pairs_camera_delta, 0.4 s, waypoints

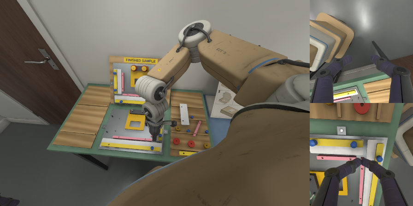R 1 157 585, 0 61 79, -9 79 -61, 0, tips 0 -7 146, 0 6 147. L -408 316 364, -1 62 79, -94 -28 21, 37, tips 0 27 146, 0 -27 146. Base. Head -36 52. Camera 632, 0 -61 -79

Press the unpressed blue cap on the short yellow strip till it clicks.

R: position x=+33 y=-78 z=+68 thumb thumb_x=+0 thumb_y=+3 thumb_z=-2 index index_x=+0 index_y=-4 index_z=-2 | L: position x=+1 y=-1 z=+0 grip=+1 thumb thumb_x=+0 thumb_y=+0 thumb_z=+0 index index_x=+0 index_y=+0 index_z=+0 | base forward=+0 left=+0 turn_left=+0.0
